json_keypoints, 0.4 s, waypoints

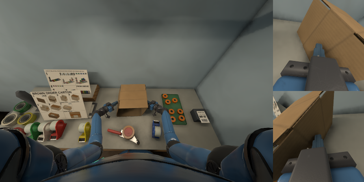R 600 -94 92, 67 67 -32, 61 -74 -28, 0. L 586 205 90, 72 -61 -32, -55 -79 27, 0. Base. Head 0 52. Camera 105 1 904, 61 0 -79, 0 -100 0
{"right": {"points": [519.8, -174.6, 131.4, 594.0, -87.0, 95.3, 606.2, -101.9, 89.7]}, "left": {"points": [499.6, 278.7, 128.9, 580.8, 197.5, 92.7, 591.8, 213.4, 87.3]}, "base": [0.0, 0.0, 0.000], "head": [0.000, 0.909]}

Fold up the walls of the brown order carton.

{"right": {"points": [528.8, -174.4, 203.2, 590.2, -85.7, 149.8, 601.1, -100.5, 141.4]}, "left": {"points": [511.3, 272.7, 201.8, 579.5, 188.5, 149.3, 589.1, 203.9, 140.9]}, "base": [0.2, -0.2, 0.000]}
